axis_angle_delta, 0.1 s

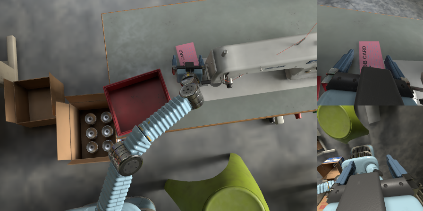R 424 -202 950, 0 0 -100, 0 -100 0, 94. L 477 806 785, 11 80 -59, 99 -14 0, 94. Camera 305 423 1962, 3 18 -98, 99 -14 0

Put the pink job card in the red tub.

right position: 0.0 0.0 0.0; rotation: 0.72 -0.68 0.12 0.1
left position: 0.4 0.0 -0.2; rotation: 0.95 -0.29 -0.11 0.3
